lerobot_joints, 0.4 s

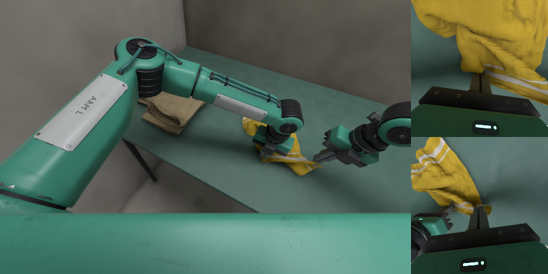R joints 111 94 -118 140 87 -73 76, 360 -352 891, 14 22 -97, -49 -83 -26, 2. L joints 92 -13 -107 87 93 -72 70, 415 -215 814, 0 -1 -100, -51 -86 0, 3. Torso joints 565. Base. Head 0 55. Camera 124 -1 1346, 57 0 -82, 0 -100 0
{"right_j1.pos": 111.4, "right_j2.pos": 94.5, "right_j3.pos": -117.5, "right_j4.pos": 140.4, "right_j5.pos": 87.0, "right_j6.pos": -72.7, "right_j7.pos": 76.5, "right_grip.pos": 2, "left_j1.pos": 92.1, "left_j2.pos": -13.5, "left_j3.pos": -107.2, "left_j4.pos": 87.3, "left_j5.pos": 92.6, "left_j6.pos": -72.1, "left_j7.pos": 69.6, "left_grip.pos": 3, "t1.pos": 564.5, "forward.pos": 0.0, "left.pos": 0.0, "turn_left.pos": 0.0, "pan.pos": -0.1, "tilt.pos": 55.0}

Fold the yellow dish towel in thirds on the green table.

{"right_j1.pos": 112.4, "right_j2.pos": 95.7, "right_j3.pos": -115.5, "right_j4.pos": 140.3, "right_j5.pos": 89.3, "right_j6.pos": -75.3, "right_j7.pos": 75.1, "right_grip.pos": 0, "left_j1.pos": 93.3, "left_j2.pos": -11.1, "left_j3.pos": -103.7, "left_j4.pos": 88.9, "left_j5.pos": 94.3, "left_j6.pos": -72.8, "left_j7.pos": 68.2, "left_grip.pos": 3, "t1.pos": 564.5, "forward.pos": 0.0, "left.pos": -0.1, "turn_left.pos": 0.0, "pan.pos": -0.1, "tilt.pos": 55.1}
